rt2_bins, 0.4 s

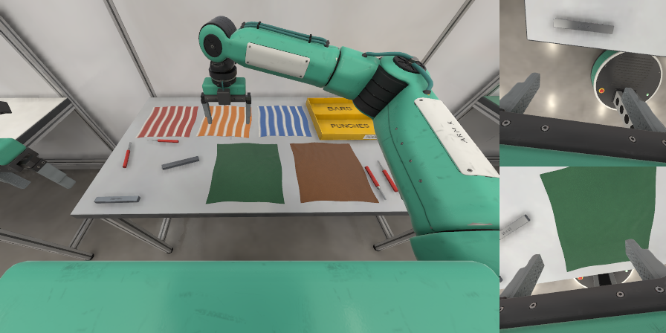R 573 69 1027, 0 0 -100, 0 -100 0, 110. L 339 485 1020, 1 -7 -100, -3 -100 7, 110. Base. Head 0 52. Camera 129 3 1353, 61 0 -79, 0 -100 0

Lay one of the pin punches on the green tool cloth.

0 128 128 128 128 128 128 0 138 136 116 115 126 119 0 128 128 128 128 128
